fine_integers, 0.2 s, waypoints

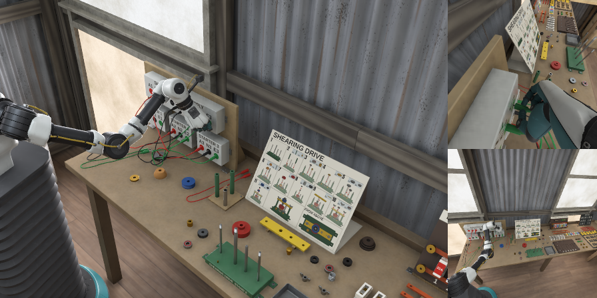R 552 -569 225, 52 8 -85, -37 -88 -31, 0, tips 16 36 106, 18 57 108, 7 45 62, -10 43 56, -22 41 51. Base. Camera -829 -1341 1271, 72 36 -59, 44 -90 0
55185,-56883,22511,-27616,6592,-7467,0,1634,3614,10566,1840,5704,10805,671,4492,6241,-973,4333,5575,-2219,4144,5065,0,0,0

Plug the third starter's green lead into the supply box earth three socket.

56165,-56825,22559,-27605,6504,-7502,0,2172,6081,8871,2460,3223,8943,669,4445,6311,-1005,4277,5588,-2193,4146,5058,10,0,3
